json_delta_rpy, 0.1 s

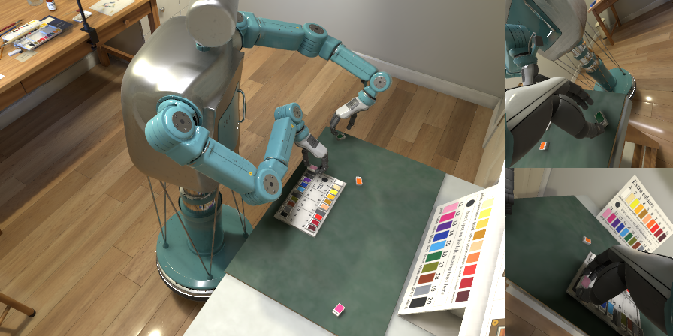R 408 70 48, 0 0 -100, 96 -27 0, 28, tips 15 25 124, 21 68 125, 4 68 126. L 479 275 57, 0 0 -100, 80 60 0, 44, tips 15 -18 125, 22 -77 125, 4 -76 126. Base. Camera 446 -887 1102, -17 64 -75, 96 27 1

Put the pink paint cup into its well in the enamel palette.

{"right": {"position": {"x": 0.0, "y": 0.1, "z": -3.0}, "rotation": {"roll": -0.1, "pitch": 0.0, "yaw": 0.9}, "grip": 0.13}, "left": {"position": {"x": 0.0, "y": 0.0, "z": -5.1}}}
